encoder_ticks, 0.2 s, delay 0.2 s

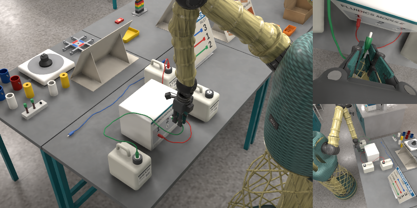R joints 134 -3 -16 143 -36 15 83, 442 -333 199, 7 -10 -99, -82 -57 0, 14. Torso joints 814. Base. Camera 849 807 1396, -19 -72 -67, -97 26 0
3567,2009,1863,3673,1636,2224,2988,14,814,0,0,2048

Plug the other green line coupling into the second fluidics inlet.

3393,2006,1843,3653,1746,2377,2871,7,814,0,0,2048
